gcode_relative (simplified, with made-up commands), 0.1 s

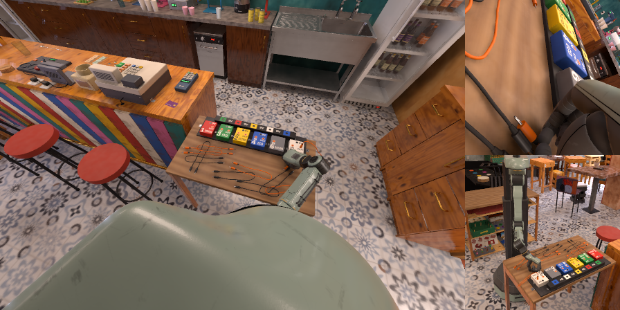R 667 54 3, 33 -8 -94, 23 97 0, 0, tips 22 48 130, 25 64 132, 8 52 89, -13 48 80. Base. Head 38 57. Camera 86 43 817, 44 34 -83, 61 -79 0

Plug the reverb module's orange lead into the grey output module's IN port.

M100 (thumb) 0.8 1.0 -1.0
M100 (index) 0.6 -1.5 -0.5
M100 (middle) 0.2 -0.1 -2.8
M100 (ring) 0.0 0.0 -2.0
